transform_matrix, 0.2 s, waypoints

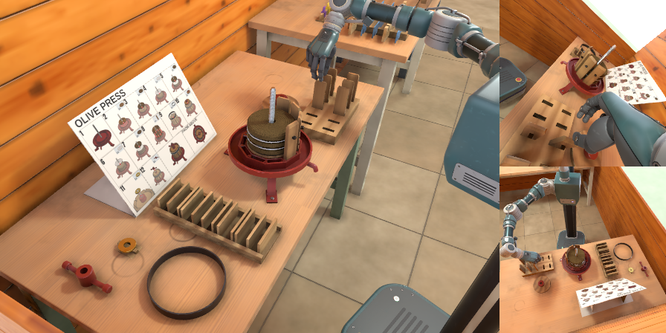R 632 -175 181, -1 0 -100, -17 99 0, 26, tips 15 27 125, 24 67 126, 6 67 126, -10 40 66, -21 39 60. Base. Camera -67 821 838, 54 -52 -67, -69 -73 1
matrix: -0.985 -0.171 -0.006 0.632 -0.171 0.985 0.003 -0.175 0.005 0.004 -1.000 0.181; gripper: 0.026; thumb: 0.015 0.027 0.125; index: 0.024 0.067 0.126; middle: 0.006 0.067 0.126; ring: -0.010 0.040 0.066; little: -0.021 0.039 0.060
base: 0.000 0.000 0.000

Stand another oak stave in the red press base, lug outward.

matrix: -0.962 -0.272 -0.010 0.641 -0.272 0.962 -0.005 -0.192 0.011 -0.002 -1.000 0.172; gripper: 0.025
